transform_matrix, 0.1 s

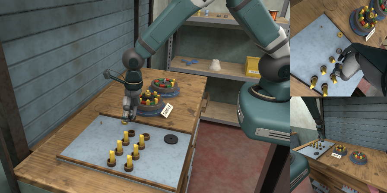R 532 195 99, 0 60 -80, 0 -80 -60, 3, tips 18 34 106, 18 60 108, 6 43 74. Base. Camera 270 846 571, 25 -85 -46, -95 -30 3
matrix: 1.000 -0.001 -0.003 0.532 0.001 -0.800 0.600 0.195 -0.003 -0.600 -0.800 0.099; gripper: 0.003; thumb: 0.018 0.034 0.106; index: 0.018 0.060 0.108; middle: 0.006 0.043 0.074
base: 0.000 0.000 0.000

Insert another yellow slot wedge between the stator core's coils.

matrix: 1.000 0.001 -0.001 0.534 0.002 -0.799 0.601 0.196 0.000 -0.601 -0.799 0.091; thumb: 0.018 0.034 0.107
